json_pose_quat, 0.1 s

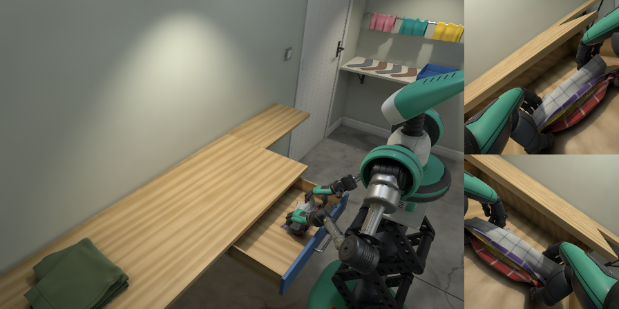R 331 18 772, 13 16 -98, 98 13 15, 55, tips 15 11 125, 21 81 126, 4 80 126, -13 80 122, -28 83 110. L 334 179 769, 16 -15 -97, -97 15 -18, 55, tips 15 -11 124, 21 -82 126, 4 -80 125, -13 -79 122, -29 -81 110. Base. Camera -80 1282 1924, 49 -67 -56, -80 -60 1
{"right": {"position": [0.331, 0.018, 0.772], "rotation": [0.005, -0.653, -0.750, -0.105], "gripper": 0.055, "thumb": [0.015, 0.011, 0.125], "index": [0.021, 0.081, 0.126], "middle": [0.004, 0.080, 0.126], "ring": [-0.013, 0.080, 0.122], "little": [-0.028, 0.083, 0.110]}, "left": {"position": [0.334, 0.179, 0.769], "rotation": [0.012, -0.642, 0.759, -0.112], "gripper": 0.055, "thumb": [0.015, -0.011, 0.124], "index": [0.021, -0.082, 0.126], "middle": [0.004, -0.080, 0.125], "ring": [-0.013, -0.079, 0.122], "little": [-0.029, -0.081, 0.110]}, "base": [0.000, 0.000, 0.000]}

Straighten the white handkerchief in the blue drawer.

{"right": {"position": [0.329, 0.018, 0.773], "rotation": [0.010, -0.650, -0.753, -0.096], "gripper": 0.057, "thumb": [0.015, 0.010, 0.125], "index": [0.021, 0.083, 0.126], "middle": [0.004, 0.083, 0.126], "ring": [-0.013, 0.084, 0.122], "little": [-0.028, 0.086, 0.109]}, "left": {"position": [0.332, 0.179, 0.770], "rotation": [0.005, -0.643, 0.759, -0.106], "gripper": 0.058, "thumb": [0.015, -0.010, 0.124], "index": [0.021, -0.083, 0.125], "middle": [0.004, -0.083, 0.124], "ring": [-0.013, -0.083, 0.121], "little": [-0.028, -0.086, 0.109]}}
